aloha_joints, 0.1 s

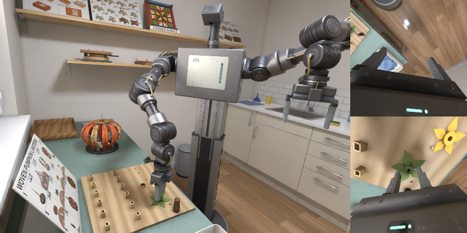R joints 71 -3 -122 60 -54 -2 67, 515 -51 47, 0 0 -100, -100 -2 0, 42. L joints 137 57 -132 117 -79 21 143, 432 430 443, 0 0 -100, 0 100 0, 110. Torso joints 880. Base. Camera 1197 268 598, -90 -36 -25, -39 92 7
[2.394, 1.004, -2.309, 2.045, -1.378, 0.359, 2.489, 1.00, 1.245, -0.050, -2.132, 1.049, -0.950, -0.031, 1.167, 0.38, 0.880, 0.000, 0.000, 0.000]

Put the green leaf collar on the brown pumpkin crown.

[2.394, 1.002, -2.308, 2.045, -1.378, 0.359, 2.490, 1.00, 1.210, -0.067, -2.147, 0.986, -0.925, -0.024, 1.136, 0.38, 0.880, 0.000, 0.000, 0.000]
